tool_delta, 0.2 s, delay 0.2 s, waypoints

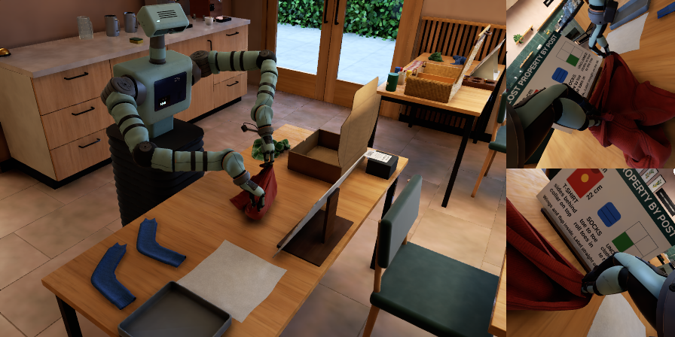R 31 864 1209, 0 100 0, 91 0 -41, 0, tips 11 34 105, 19 42 105, 3 43 106. L 75 807 1437, 0 100 0, -38 0 92, 0, tips 11 -32 105, 18 -41 105, 3 -42 107. Base. Camera 968, 1 50 87, 100 -2 0

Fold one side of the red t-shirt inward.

R497499496500500500501t507539478i496474485m501487492 L454481520500500478500t507463479i497523486m502517490 B500500500
